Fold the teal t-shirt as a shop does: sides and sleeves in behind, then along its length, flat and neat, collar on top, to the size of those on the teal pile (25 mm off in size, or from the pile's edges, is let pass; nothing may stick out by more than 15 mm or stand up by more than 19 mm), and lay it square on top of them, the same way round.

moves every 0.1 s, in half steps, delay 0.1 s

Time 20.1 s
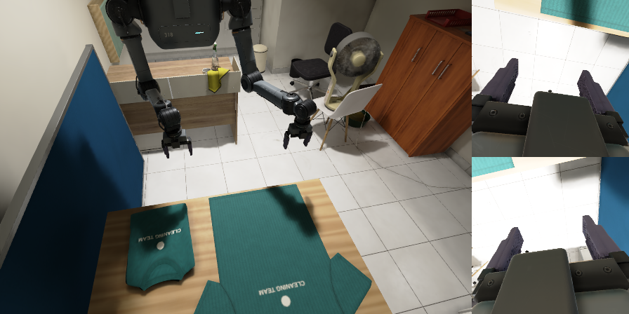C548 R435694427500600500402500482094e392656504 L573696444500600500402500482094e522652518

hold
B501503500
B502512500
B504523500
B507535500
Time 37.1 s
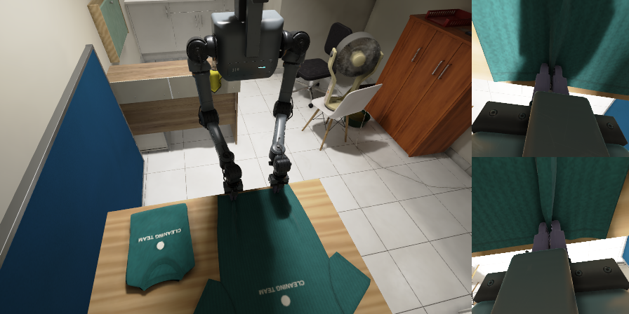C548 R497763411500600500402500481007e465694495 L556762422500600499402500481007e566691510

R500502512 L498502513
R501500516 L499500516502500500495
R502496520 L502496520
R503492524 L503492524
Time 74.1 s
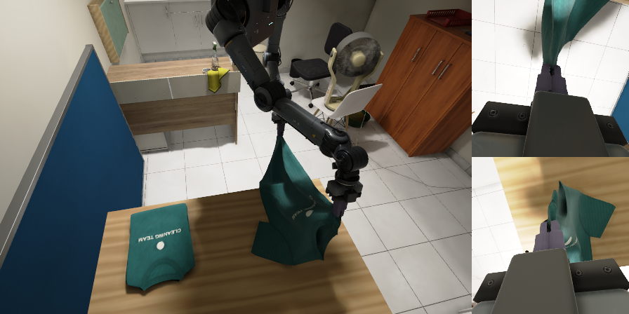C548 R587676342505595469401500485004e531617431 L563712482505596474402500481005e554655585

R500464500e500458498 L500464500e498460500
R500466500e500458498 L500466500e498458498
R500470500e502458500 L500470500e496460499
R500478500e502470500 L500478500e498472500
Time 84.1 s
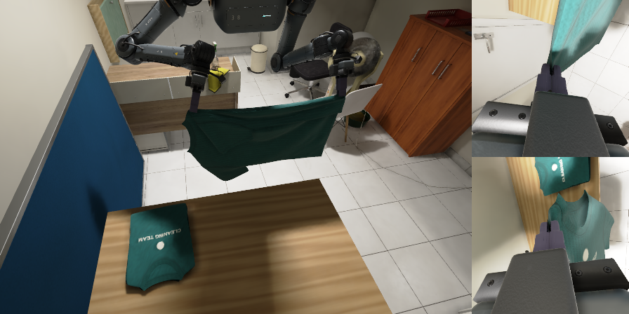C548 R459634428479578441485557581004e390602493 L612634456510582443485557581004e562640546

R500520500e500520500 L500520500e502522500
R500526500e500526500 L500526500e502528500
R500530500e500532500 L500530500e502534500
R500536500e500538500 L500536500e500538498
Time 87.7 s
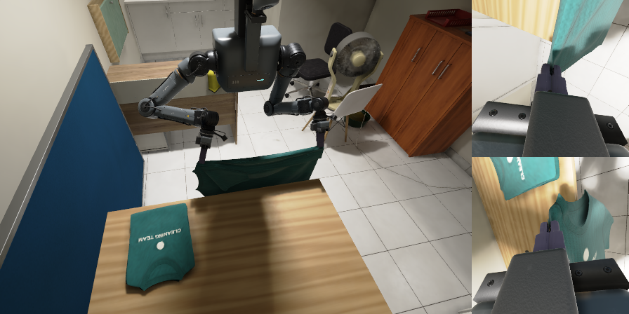C548 R459711428479578441485557581004e390678493 L612711456510582443485557581004e560715546

R500538500e500538500 L500536500e502540500
R498540500e500538500 L500540502e500540500
R500540500e500540500 L500540500e500540500
R500538500e500540500 L500540500e502540500
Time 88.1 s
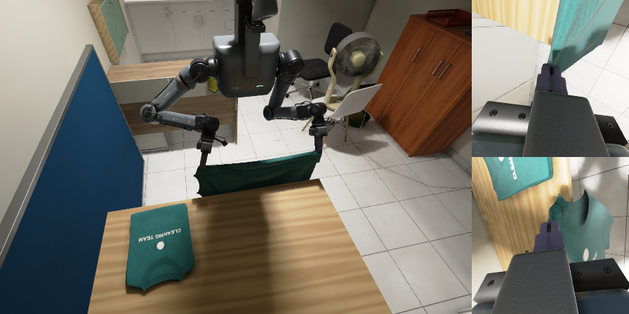C548 R459720428479578441485557581004e390687493 L612720456510582443485557581004e560724546

R500538500e500540500 L500538500e502540500
R500538500e500540498 L500538500e502542500
R500532500e500540498 L500532500e508542498
R500526498e502536498 L500526500e512540498
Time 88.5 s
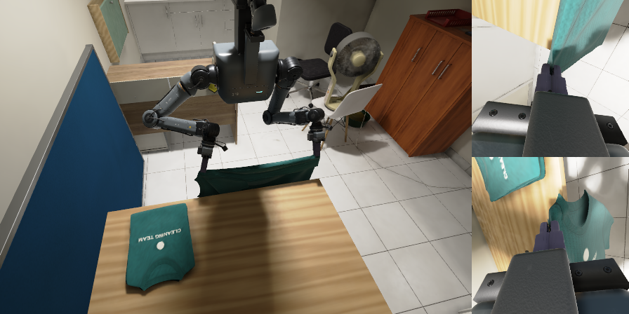C548 R459728428479578441485557581004e390696493 L612729456510582443485557581004e561733546

R500520498e500526498 L502520500e508528498
R500514500e500514500 L500514500e500516498
R498508500 L500508500e498506500
hold
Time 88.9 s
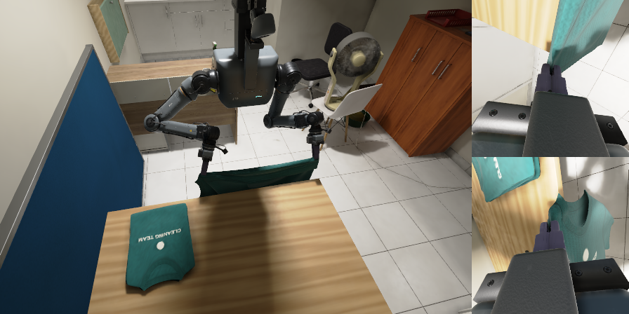C548 R459733428479578441485557581004e390702493 L612733456510582443485557580004e562740546

hold
hold
hold
hold
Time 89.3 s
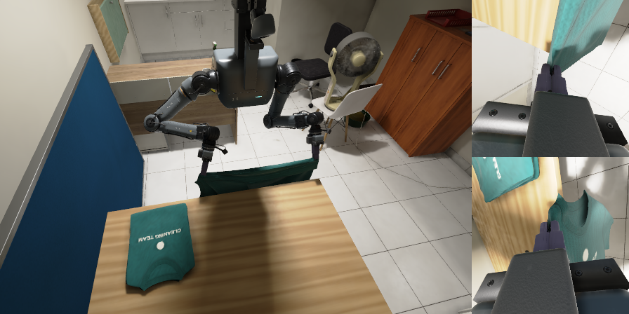C548 R458733428479578441485557581004e390702493 L612734456510582443485557581004e562740546

hold
L500500500
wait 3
R500506500 L500504500
R500518500e500518500 L500518500e498518500
R500534500e500536498 L500536500e500536498
R500546500e500544500 L500548500e498544500
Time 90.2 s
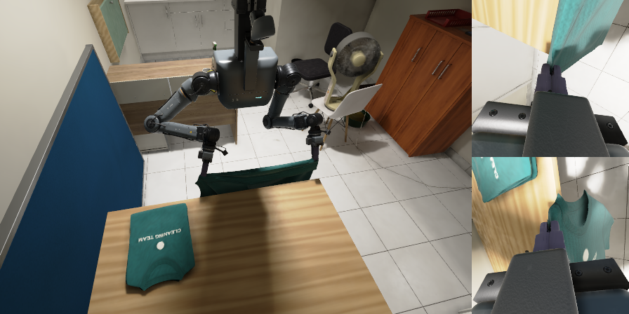C548 R458737428479578441485557581004e390704493 L612737456510582444485557581004e561741546

R500552500e498542502 L502552500e490540502
R500548500e500542502 L500546500e494540501
R500540500e500540500 L500540500e502542500
R500536500e500540498 L502536500e506542499
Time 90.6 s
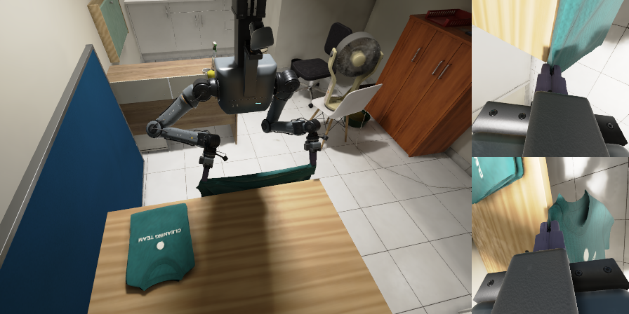C548 R458747428479578441485557581004e390713493 L611747456510582443485557580004e560750546

R500528500e502540498 L502528500e512544498
R500514498e502524498 L500514500e512528498
hold
hold
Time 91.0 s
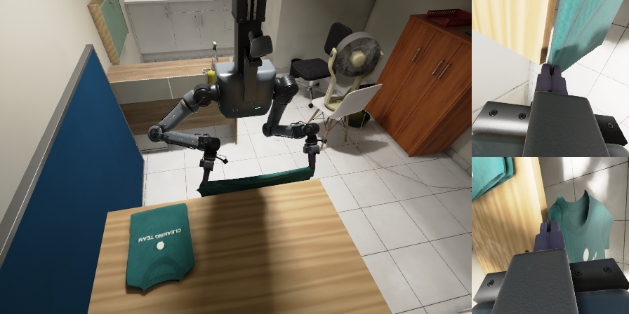C548 R459752428479578441485557581004e390721493 L612752456510582443485557580004e562759546

hold
hold
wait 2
R500500500
hold
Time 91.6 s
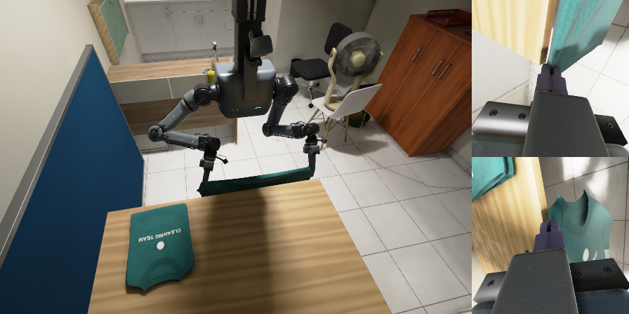C548 R459752428479578441485557581004e390721493 L612752456510582443485557581004e562759546

hold
R500500498 L502500498
R499500494 L501498494
R500500490 L502498491502500500500
R500498488502500500500 L504500489
R501498485 L505500487
